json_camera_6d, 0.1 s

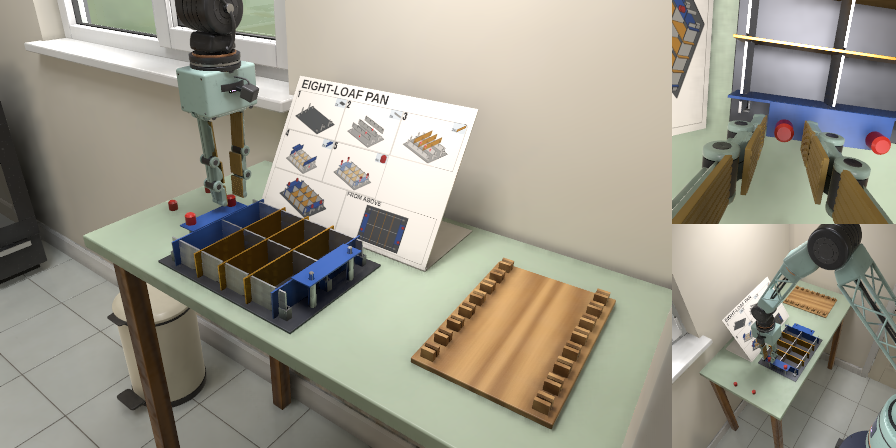R -212 -70 1082, 1 88 47, -63 37 -68, 39. Base. Camera 542, -1 -88 -47
{"arm": {"position": [-0.212, -0.070, 1.082], "rotation": [0.780, 0.294, -0.553, -0.626, 0.373, -0.685], "gripper": 0.039}, "base": [0.000, 0.000, 0.000]}

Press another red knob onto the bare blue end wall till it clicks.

{"arm": {"position": [-0.229, -0.097, 1.080], "rotation": [0.779, 0.294, -0.554, -0.627, 0.373, -0.684], "gripper": 0.038}, "base": [0.000, 0.000, 0.000]}
